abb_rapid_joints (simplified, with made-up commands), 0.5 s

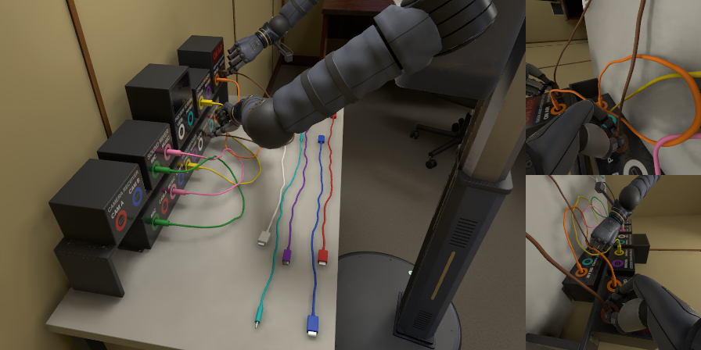R joints 89 39 -140 68 -131 -37 167, 668 -229 166, 75 21 -62, -14 98 16, 0, tips 15 38 125, 24 56 127, 7 45 63, -10 43 56, -22 42 51. L joints 50 15 -90 72 -5 -34 2, 620 -12 52, 78 25 -58, -19 97 16, 0, tips 19 -36 125, 16 -56 126, 7 -45 63, -10 -43 56, -22 -41 51. Torso joints 800. Base. Camera 89 866 673, 30 -73 -61, -92 -38 0
T_ROB_R: MoveAbsJ [89.1,38.9,-140.5,67.7,-131.2,-37.2,166.7], v10, fine, tool0;
T_ROB_R: g_MoveTo 0.0;
T_ROB_R: Set_thumb [14.7,37.8,124.5];
T_ROB_R: Set_index [23.8,56.3,126.5];
T_ROB_R: Set_middle [6.5,44.8,62.7];
T_ROB_R: Set_ring [-9.7,42.5,56.1];
T_ROB_R: Set_little [-22.2,41.9,50.5];
T_ROB_L: MoveAbsJ [49.7,15.0,-89.7,72.0,-4.9,-34.3,2.2], v10, fine, tool0;
T_ROB_L: g_MoveTo 0.0;
T_ROB_L: Set_thumb [18.8,-35.8,124.8];
T_ROB_L: Set_index [16.1,-55.5,125.6];
T_ROB_L: Set_middle [6.9,-45.4,62.7];
T_ROB_L: Set_ring [-10.1,-42.7,56.3];
T_ROB_L: Set_little [-21.7,-41.3,50.9];
Set_torso [799.9];
Set_base [0.0,0.0,0.0];

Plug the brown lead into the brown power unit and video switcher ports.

T_ROB_R: MoveAbsJ [92.0,37.6,-141.6,70.9,-132.1,-28.4,162.8], v30, fine, tool0;
T_ROB_R: Set_thumb [18.3,58.9,116.5];
T_ROB_R: Set_index [19.3,35.1,117.2];
T_ROB_R: Set_middle [6.5,44.8,63.3];
T_ROB_R: Set_ring [-9.8,42.6,56.1];
T_ROB_R: Set_little [-21.9,41.9,50.4];
T_ROB_L: MoveAbsJ [44.7,16.8,-82.7,70.5,-14.9,-26.0,9.9], v60, fine, tool0;
T_ROB_L: g_MoveTo 0.2;
T_ROB_L: Set_thumb [16.9,-56.9,116.7];
T_ROB_L: Set_index [19.9,-35.5,116.9];
T_ROB_L: Set_ring [-10.3,-42.8,57.0];
T_ROB_L: Set_little [-21.8,-41.5,51.7];
Set_torso [799.0];
